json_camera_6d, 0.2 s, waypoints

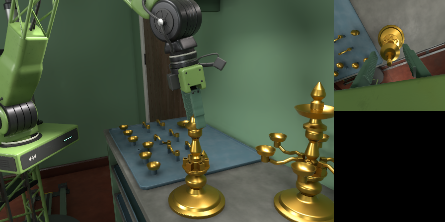R 72 26 632, 21 94 28, 21 23 -95, 63. Base. Camera 1170, -5 -97 -25
{"arm": {"position": [0.072, 0.026, 0.632], "rotation": [0.955, -0.260, 0.143, 0.206, 0.233, -0.950], "gripper": 0.063}, "base": [0.000, 0.000, 0.000]}

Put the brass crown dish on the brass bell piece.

{"arm": {"position": [0.059, -0.001, 0.624], "rotation": [0.955, -0.260, 0.143, 0.206, 0.233, -0.950], "gripper": 0.063}, "base": [0.000, 0.000, 0.000]}
